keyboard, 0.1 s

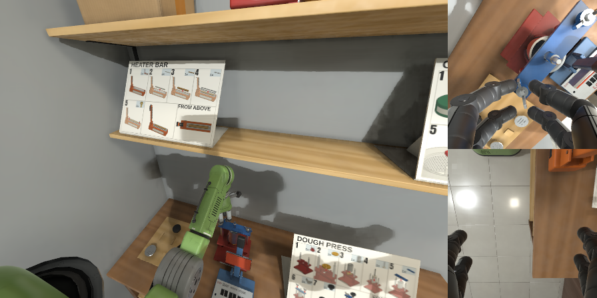R 610 639 -98, 0 100 0, 29 0 96, 126, tips 18 -74 147, 18 74 147, -18 74 147, -18 -74 147. L -9 621 446, 0 100 0, 33 0 -94, 13, tips 18 14 147, 18 -15 146, -18 -14 147, -18 15 146. Base. Camera 872, 0 49 87, 100 0 0

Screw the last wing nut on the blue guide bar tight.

L> f8 q3
